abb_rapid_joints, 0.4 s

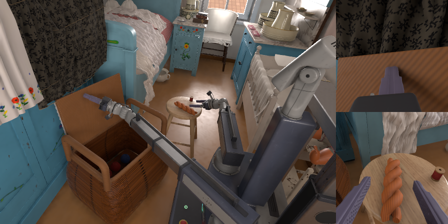R joints 85 2 7 58 -59 108, 274 -683 553, 78 -44 -45, -49 -87 0, 74. L joints -37 173 180 -115 -41 109, 879 -280 726, 96 2 27, 2 -100 0, 0. Torso joints 172. Camera 273 638 1404, 11 -80 -59, -97 -21 9
T_ROB_R: MoveAbsJ [84.5,2.3,7.0,58.4,-59.1,107.5], vmax, fine, tool0;
T_ROB_R: g_MoveTo 74.0;
T_ROB_L: MoveAbsJ [-37.1,173.4,179.8,-114.5,-41.0,108.9], vmax, fine, tool0;
T_ROB_L: g_MoveTo 0.0;
Set_torso [171.8];

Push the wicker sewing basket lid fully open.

T_ROB_R: MoveAbsJ [84.6,2.6,7.3,58.3,-59.1,107.5], vmax, fine, tool0;
T_ROB_L: MoveAbsJ [-37.2,168.7,175.0,-114.5,-41.8,109.1], vmax, fine, tool0;
T_ROB_L: g_MoveTo 0.3;
